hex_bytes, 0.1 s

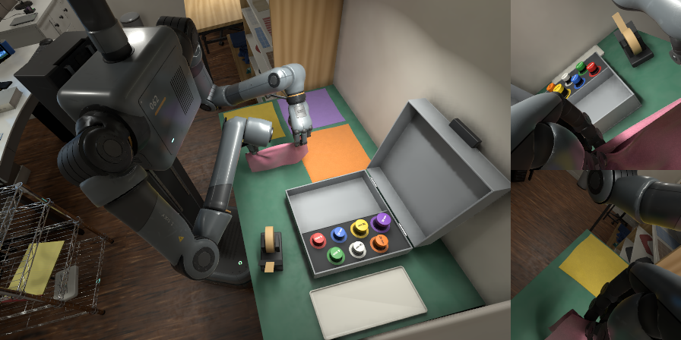R -97 693 587, 0 100 0, -23 0 97, 0, tips 18 46 120, 25 60 125, 6 55 123, -14 43 56. L 60 693 623, -1 100 0, -24 -1 97, 0, tips 18 -46 121, 25 -60 125, 6 -54 123, -14 -43 56. Base. Camera 1599, -11 80 59, 99 13 0

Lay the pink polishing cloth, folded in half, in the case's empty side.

77C7D17FD800800800FFF8008008008008008008008008008008008007787CA7F6800800800FFF800800800800800800800800800800800800800800800
